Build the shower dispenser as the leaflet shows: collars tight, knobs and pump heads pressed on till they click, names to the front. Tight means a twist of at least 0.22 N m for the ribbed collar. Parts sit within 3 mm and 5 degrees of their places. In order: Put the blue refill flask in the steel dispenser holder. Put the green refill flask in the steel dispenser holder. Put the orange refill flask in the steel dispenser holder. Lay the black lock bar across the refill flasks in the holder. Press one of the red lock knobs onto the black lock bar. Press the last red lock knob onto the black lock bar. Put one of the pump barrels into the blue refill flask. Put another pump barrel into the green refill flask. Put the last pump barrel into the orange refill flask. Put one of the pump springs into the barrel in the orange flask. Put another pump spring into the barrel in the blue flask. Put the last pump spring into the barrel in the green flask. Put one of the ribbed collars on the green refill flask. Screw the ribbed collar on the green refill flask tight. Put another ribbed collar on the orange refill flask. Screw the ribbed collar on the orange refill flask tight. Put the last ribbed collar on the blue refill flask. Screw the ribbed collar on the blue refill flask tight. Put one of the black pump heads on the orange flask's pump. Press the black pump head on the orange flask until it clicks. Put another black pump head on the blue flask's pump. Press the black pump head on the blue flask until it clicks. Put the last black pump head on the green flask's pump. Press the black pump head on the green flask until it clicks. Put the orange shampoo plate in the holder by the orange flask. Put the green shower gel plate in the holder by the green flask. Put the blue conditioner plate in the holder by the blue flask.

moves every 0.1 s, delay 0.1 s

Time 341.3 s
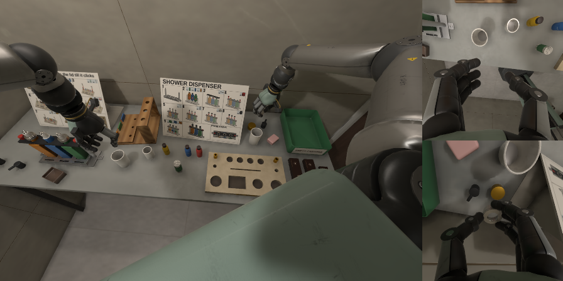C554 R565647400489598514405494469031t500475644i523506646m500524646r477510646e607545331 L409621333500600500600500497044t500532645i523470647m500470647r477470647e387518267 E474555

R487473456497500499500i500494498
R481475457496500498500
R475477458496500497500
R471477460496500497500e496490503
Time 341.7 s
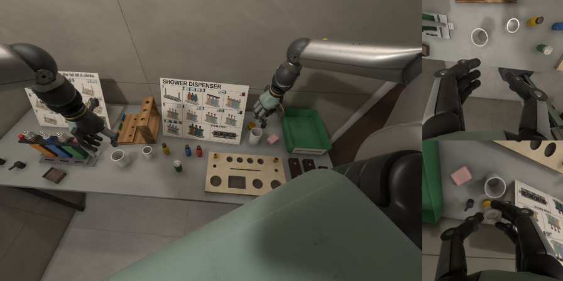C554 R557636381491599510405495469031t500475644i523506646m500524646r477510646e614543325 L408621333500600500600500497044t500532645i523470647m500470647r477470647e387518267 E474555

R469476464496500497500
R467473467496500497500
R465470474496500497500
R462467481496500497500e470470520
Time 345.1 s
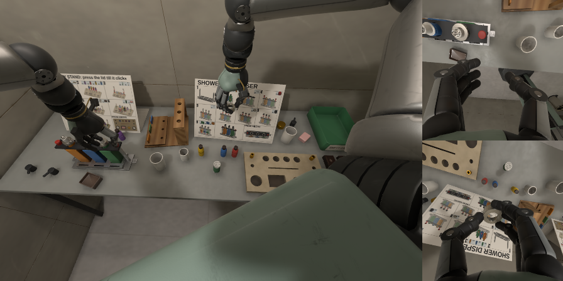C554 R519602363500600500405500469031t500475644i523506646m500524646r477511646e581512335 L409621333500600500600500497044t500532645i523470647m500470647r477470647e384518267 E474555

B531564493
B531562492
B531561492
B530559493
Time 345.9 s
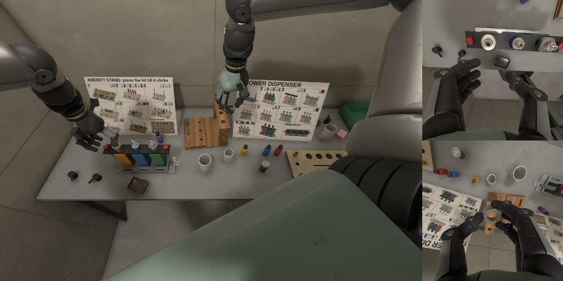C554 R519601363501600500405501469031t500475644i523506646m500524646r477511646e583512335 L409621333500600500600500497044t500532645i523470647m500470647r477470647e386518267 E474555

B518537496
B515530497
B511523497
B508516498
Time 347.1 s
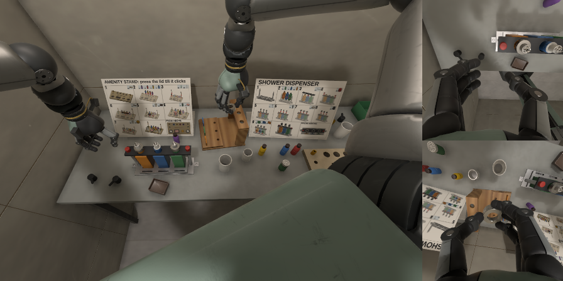C554 R519602363500600500405500469031t500475644i523506646m500524646r477511646e585512335 L409621333500600500600500497044t500532645i523470647m500470647r477470647e388518267 E474555

hold
Ri500498499m500491497
hold
R500501499 L500501499
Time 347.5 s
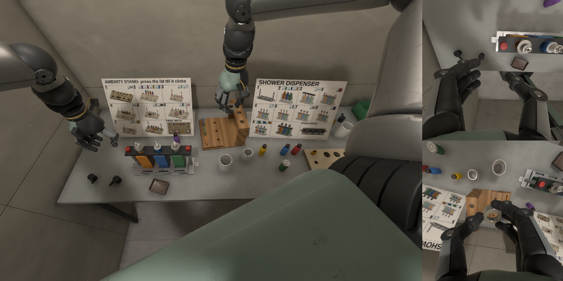C554 R519602363500600500405500469031t500475644i523506646m500524646r477511646e585512335 L409621333500600500600500497044t500532645i523470647m500470647r477470647e388518267 E474555

R499507499e497508501 L500507499e501509502
R500515498e497516501 L500515498e501518502
R500521498e497522502 L500522498e501523502
R500524499e497523503 L499525499e501524503
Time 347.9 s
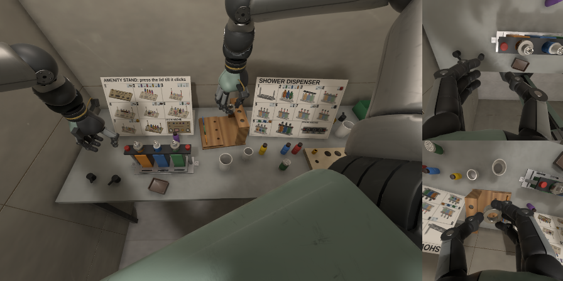C554 R519602363500600500405500469031t500475644i523506646m500524646r477511646e585514336 L409621333500600500600500497044t500532645i523470647m500470647r477470647e388520267 E474555

R500522499e497521502 L500522499e501522503
R500518499e498520501 L500518499e501520502
R500518498e498520501 L500518498e501521502
R500517498e497519501 L500517498e501520502
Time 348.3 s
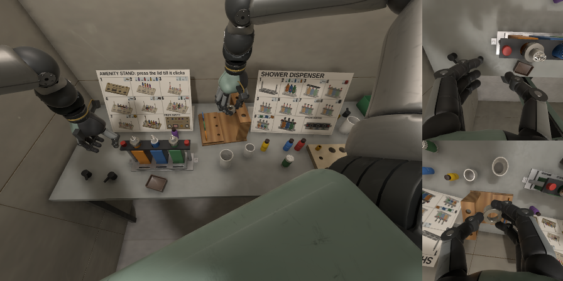C555 R519603363500600500405500469031t500475644i523506646m500524646r477511646e585514336 L409623333500600500600500497044t500532645i523470647m500470647r477470647e388520267 E474555

R500511499e497516500 L500512499e502516501
R500504499e497508499 L500504499e502509501
hold
hold
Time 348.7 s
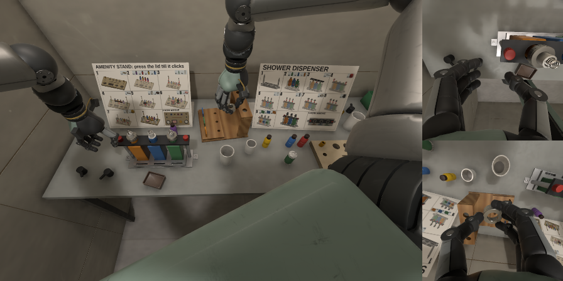C555 R519601363500600500405500469031t500475644i523506646m500524646r477511646e585512335 L409621333500600500600500497044t500532645i523470647m500470647r477470647e388518267 E474555

hold
hold
R494500498500493500500 L497492496500496500500
R488500496500485500500 L493482492500491500500
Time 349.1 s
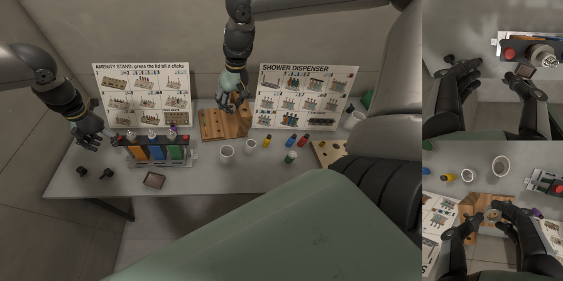C554 R519602363500600500405500468031t500475644i523506646m500524646r477511646e584512336 L409621333500600500600500498044t500532645i523470647m500470647r477470647e387518266 E474555

R482499494499477499500 L489472488500486500500
R478499492499471499500 L486466485500483500500
R475500492499468499500m500490497 L484462484500481500500
R475501493499468499500t500512496i500497499r500495498e470492504 L485461483500481499500
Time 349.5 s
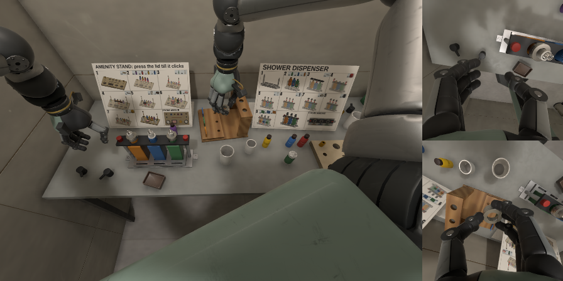C554 R510602361502600499424501435031t500475644i523506646m500524646r477511646e575510338 L404608328500600500598500520044t500532645i523470647m500470647r477470647e384512258 E474555

R476501493498468500500t500514496i500496499m500489496r500494498e470491503 L486463485500482499500e500478481
R476500493498468500500t500512496i500497499 L487467486500484500500e504477485
R476500493498468500500t500513496i500496499 L491475489499488500500
R477500493498468500500t500514496m500488497r500494498 L495484493499492500500
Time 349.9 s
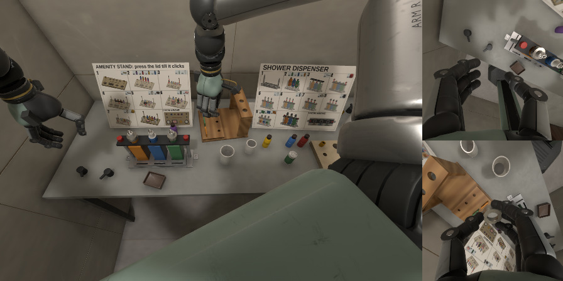C554 R500602358504600498463500407031t500475644i523506646m500524646r477510646e563506338 L398593322500600501590500544044t500532645i523470647m500470647r477470647e383504250 E474555

R476500494498468500500i500496498 L497491497500495500500
R475501493498467500500 L499496498
R476501493498468500500 L500498498
R476500492497468500500e469494495
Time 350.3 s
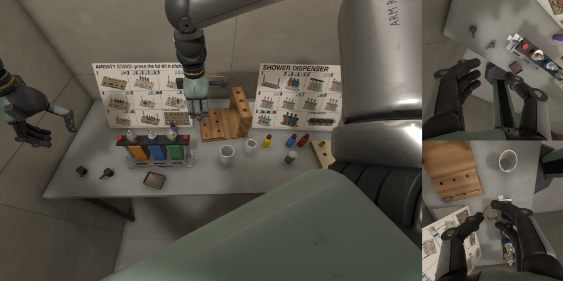C554 R489603356506600497512497401031t500475644i523506646m500524646r477510646e551504338 L396590321500600500587499550044t500532645i523470647m500470647r477470647e383503248 E474555

R477500493497468501500
R477500493497467501500
R477501493497468501500
R476500494497468501500
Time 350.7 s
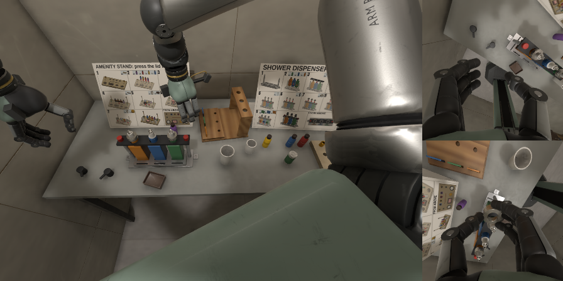C554 R478603353507600496557492418031t500475644i523506646m500524646r477510646e539502335 L396590321500600500587500550044t500532645i523470647m500470647r477470647e383503248 E474555

R476500494497467500500
R476500493497468500500
R476501493496468501500e472504493
R477500493496468501500e473505493
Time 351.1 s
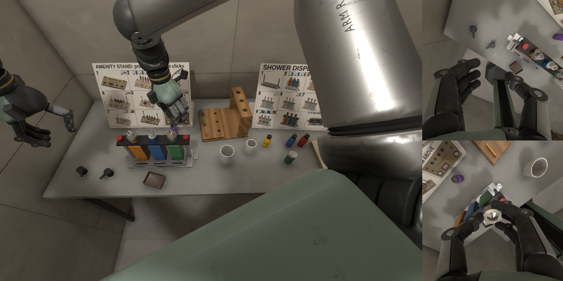C554 R467604350510599495589489455031t500475644i523506646m500524646r477510646e527502331 L397590321500600500587500550044t500532645i523470647m500470647r477470647e383503248 E474555

R477500493496467501500
R477501493496468502500
R477501494496468502500
R477500494496469501500e472509488
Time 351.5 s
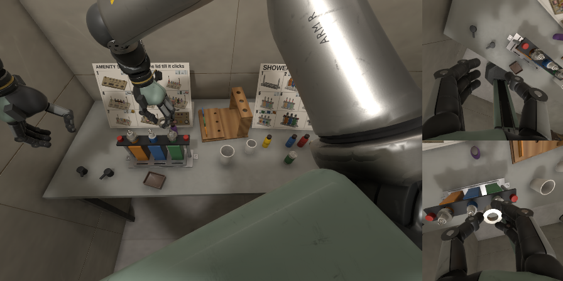C554 R456605347511599494599489504031t500475644i523506646m500524646r477510646e515502326 L397590321500600500587500550044t500532645i523470647m500470647r477470647e383503248 E474555

R478500494496470501500e474513491
R480501494496472501500e476513492
R487504496497480501500e482511495
R494507497498489501500e489511499
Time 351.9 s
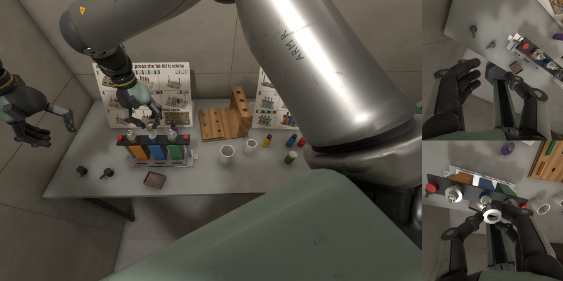C554 R447605345513599493588492546031t500475644i523506646m500524646r477510646e506507322 L397590321500600500587499550044t500532645i523470647m500470647r477470647e384503248 E474555

R498506498499495501500t500512496i500498499m500489496r500495498e494510501
R500502499500498501500t500509497i500499500m500491497r500497499e495508502
hold
hold
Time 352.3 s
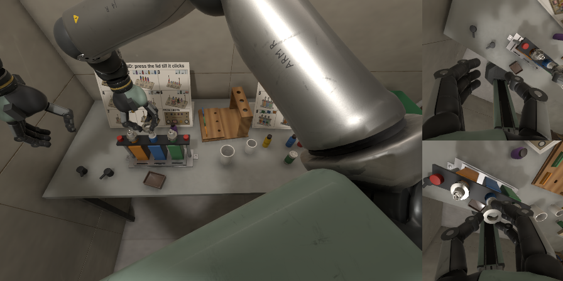C554 R445607344513599493585493553031t500475644i523507646m500524646r477511646e505509323 L397590321500600500587500549044t500532645i523470647m500470647r477470647e383503248 E474555

R502500499500500500500t500510497
hold
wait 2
R503499500
hold
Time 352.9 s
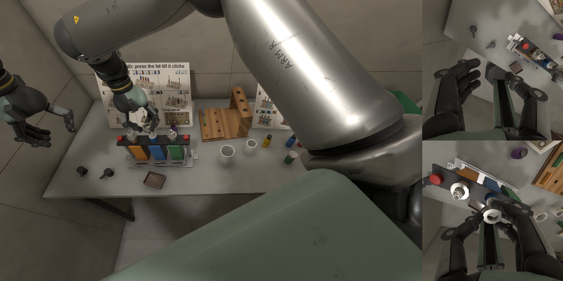C554 R445607344513599493585493553031t500475644i523507647m500524646r477511646e505509323 L397590321500600500587499550044t500532645i523470647m500470647r477470647e383503248 E474555

R503499500
hold
hold
hold
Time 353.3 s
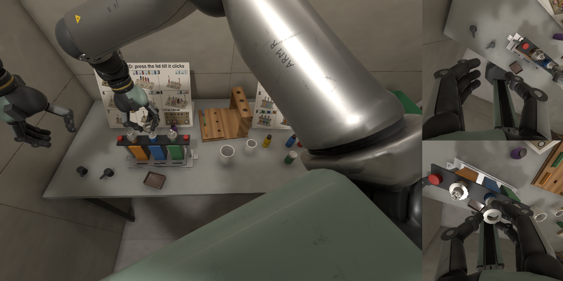C554 R446607345513599493585493553031t500475644i523507647m500524646r477511646e505509323 L397590321500600500587499549044t500532645i523470647m500470647r477470647e383503248 E474555

R504507500497500506500
R506513500494500512500
R507513502493501514500t500511497i500498499r500496499
R506511501493501512500
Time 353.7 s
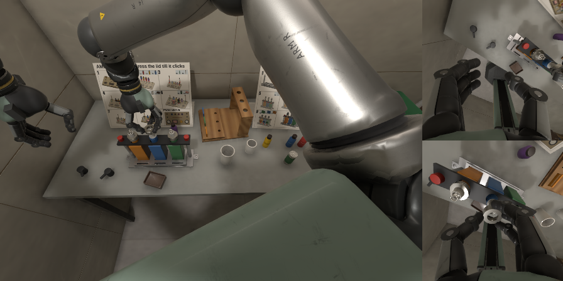C554 R447612345500599486585508552031t500475644i523507647m500524646r477511646e517512333 L397590321501600500587499550044t500532645i523470647m500470647r477470647e384503248 E474555

R503508500496500507500t500510497
R500506498499500503500
R499504498 L500500498
R500503498
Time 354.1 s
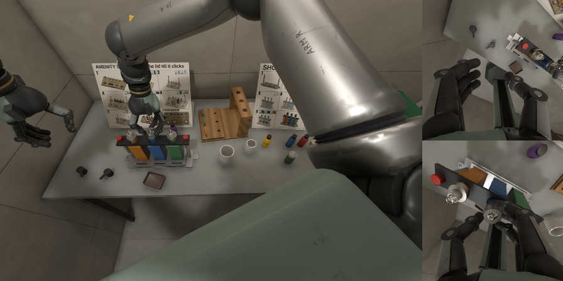C554 R447615345493598483584515552031t500475644i523506646m500524646r477511647e521515336 L397590321500600500587499550044t500532645i523470647m500470647r477470647e383503248 E474555

R500502499
R499501498
R499500497500500499500
R498500497501500498500
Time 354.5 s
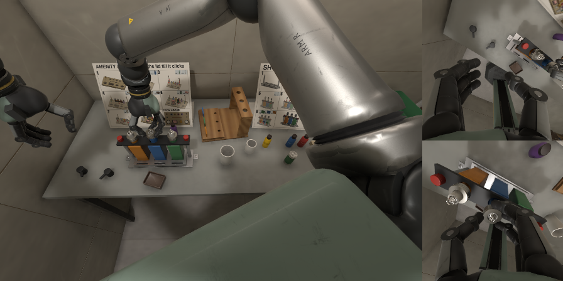C554 R446616344494598482584515552031t500475644i523506646m500524646r477511647e520515336 L397590321500600500587500549044t500532645i523470647m500470647r477470647e383503248 E474555

R499500499504500494500
R501500500507500490500
R501501499507500490500
R501502499506500491500
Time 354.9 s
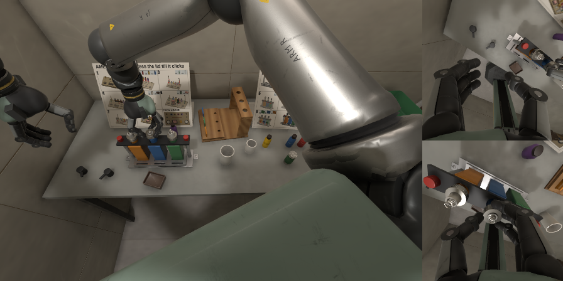C554 R446617344505599490585501552031t500475644i523506646m500524646r477511647e511514330 L397590321500600500587499549044t500532645i523470647m500470647r477470647e383503249 E474555

R502503500504500494500
R502504500
R503503500
hold
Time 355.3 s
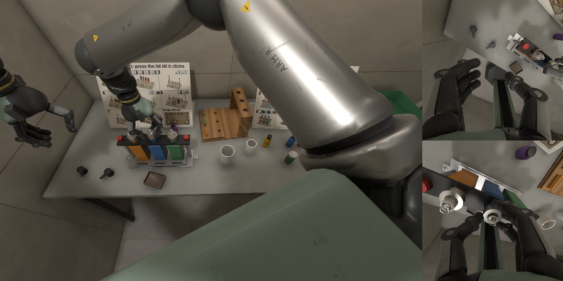C554 R446618345511599493585494552031t500475644i523506646m500524646r477511647e506515328 L397590321500600500587499550044t500532645i523470647m500470647r477470647e384503249 E474555

Rt500511497m500490497r500495498
Rt500513496i500497499m500489497r500494498
R501501499500503500500t500511497i500498499m500492498r500495498
R502501499502522502500t500504499i500499500m500497499r500499500
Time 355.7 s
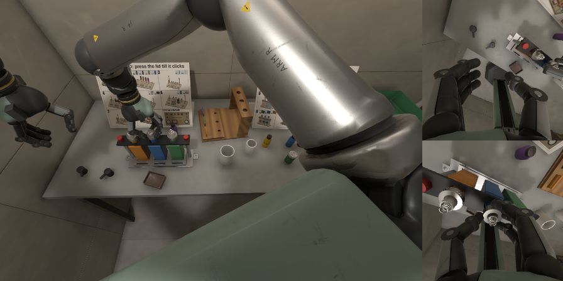C554 R446618345511599493586494551031t500475644i523506646m500524646r477510646e506515328 L397590321500600500587499549044t500532645i523470647m500470647r477470647e383503249 E474555

R503501499504542503500t500499500i500501500m500501500r500501500
R503501499504551503500
R502501499505553503500t500499500i500502500m500501500r500501500
R501500499506553502500t500499500m500501500r500501500
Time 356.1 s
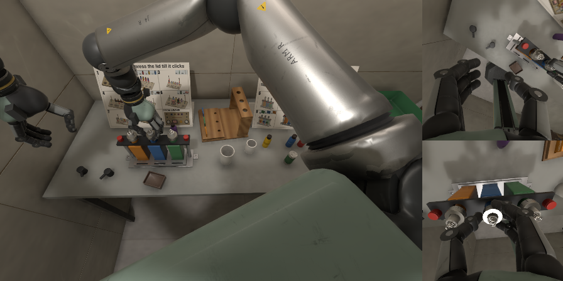C554 R446618344502600495599497484034t500473645i523507646m500525646r477512647e514520335 L397590321500600500587500549044t500532645i523470647m500470647r477470647e383503248 E474555

R501500499506554500500t500499500i500503500r500501500
R501500499504553499500e501511504
R501499499501554500500e499504501
R502499500500553500500m500499500e499499499
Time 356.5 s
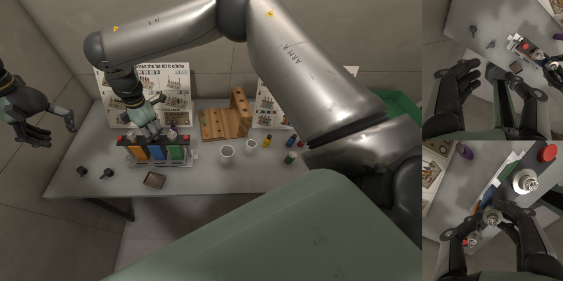C554 R446619344500600500556500417036t500472645i523509646m500526646r477514647e517523337 L397590321501600500587499549044t500532645i523470647m500470647r477470647e383503248 E474555

R503499500501553500500e499499499
R502499499501552500500t500501500e498499499
R502499499500552500500i500499500m500499500
R502499499500553500500e499502500
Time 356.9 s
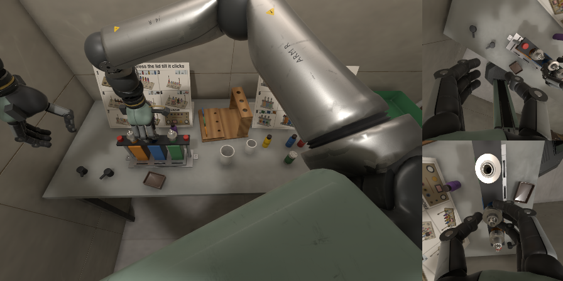C554 R446618345500600500489500401035t500472645i523509646m500525646r477514647e517523337 L397590321500600500587499549044t500532645i523470647m500470647r477470647e383503248 E474555

R502499500500553500500e498500499
R502498499500553500500t500501500e498499499
R502499499500553500500e498500499
R502500499501553500500e498503500
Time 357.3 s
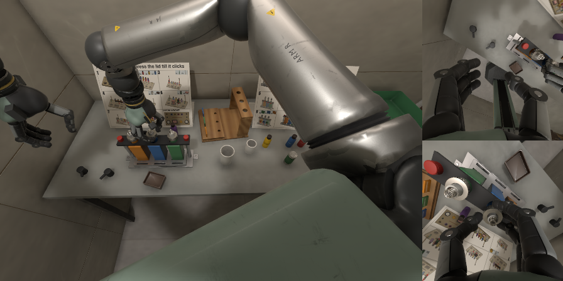C554 R446618344500600500415500447035t500473645i523509646m500525646r477514647e517523337 L397590321500600500587499550044t500532645i523470647m500470647r477470647e383503248 E474555

R502500499501553500500m500499500e498502500
R502499499500553500500e499502500
R501499499500552500500e498500499
R501500498500553500500e498503500
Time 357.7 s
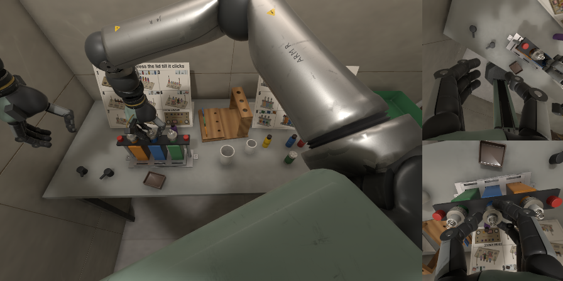C554 R446618344500600500403500523035t500473645i523508646m500525646r477514647e517523337 L397590321500600500587499550044t500532645i523470647m500470647r477470647e383503248 E474555

R501499498501553500500e498503500
R502500499501553500500t500502499e499505501
R501499499500550500500
R501499499500531500500
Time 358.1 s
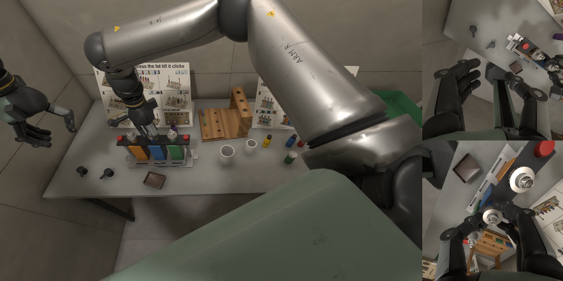C554 R446619344500600500447500585035t500473644i523508646m500525646r477514647e517525338 L397590321500600500587499549044t500532645i523470647m500470647r477470647e383503249 E474555

R502499500500511500500
hold
Ri500501500m500498499
Rt500499500i500502501m500499499
Rt500496500i500508500m500503499r500506499
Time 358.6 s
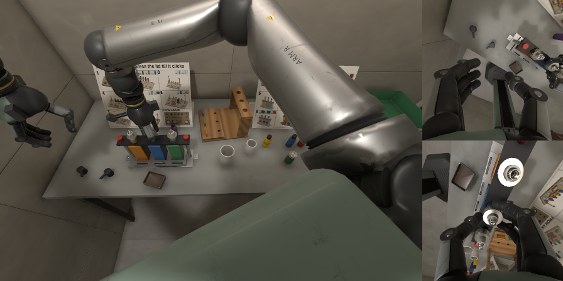C554 R446618344500600500455500589034t500473644i523509646m500525646r477514647e517526338 L397590321500600500587499549044t500532645i523470647m500470647r477470647e383503248 E474555

Rt500491501i500516501m500508500r500513500
Ri500516500m500508501r500515500
Rt500495500i500514500m500505501
Rt500499500m500501501
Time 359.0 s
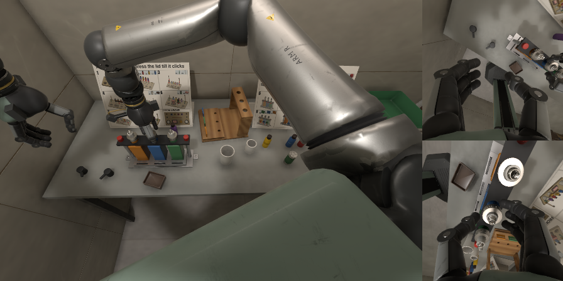C554 R446618344500600500455500589049t500466645i523525647m500533646r477527647e517526338 L397590321500600500587499550044t500532645i523470647m500470647r477470647e383503248 E474555

Rt500502500m500498500
hold
R501499499500497500500t500503500m500497500
R501498499500478500500
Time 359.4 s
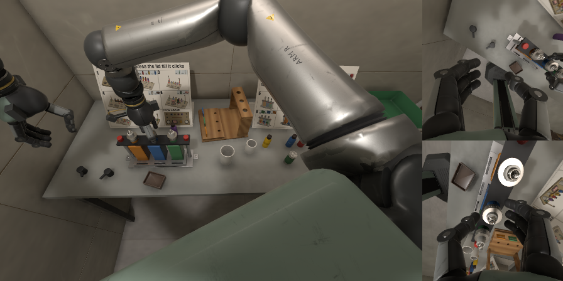C554 R446618344500600500454500589045t500468645i523529646m500531647r477529647e517526338 L397590321500600500587499550044t500532645i523470647m500470647r477470647e383503248 E474555

R502497500500457501500t500501500e497488495
R502497500500447501500
R502498500500446500500
R502499499499446500500e494487492
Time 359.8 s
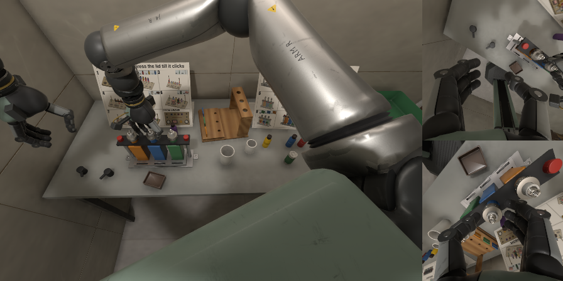C554 R446618344500600500407500536043t500469645i523529646m500529647r477529647e517520336 L397590321500600500587499550044t500532645i523470647m500470647r477470647e383503248 E474555

R502499500499445500500
R502499500500446500500
R501499500500446501500e494487491
R501499500499446501500
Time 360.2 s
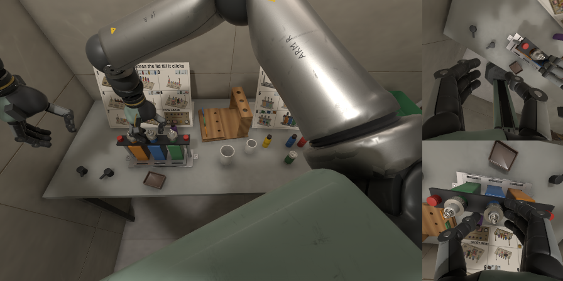C554 R446618344500600500410500456043t500469645i523529646m500529647r477529647e515514332 L397590321500600500587499550044t500532645i523470647m500470647r477470647e383503248 E474555

R502499500499446500500
R502499500500446500500e495495494
R501499499500445501500e497500498
R501499499499446501500e497501499
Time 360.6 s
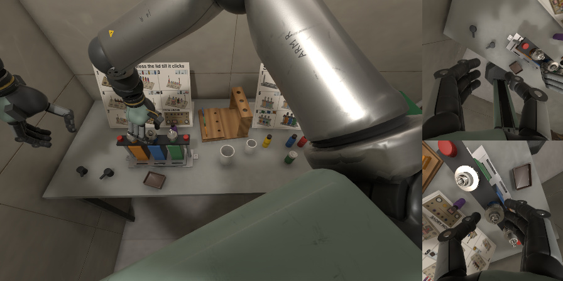C554 R446618345500600500471500404043t500469645i523529646m500529647r477529647e514510330 L397590321501600500587499550044t500532645i523470647m500470647r477470647e383503249 E474555

R501499500499446500500e497500498
R500499500500446500500e497503500
R501500499500445501500e498503501
R501500499500446501500e498502500
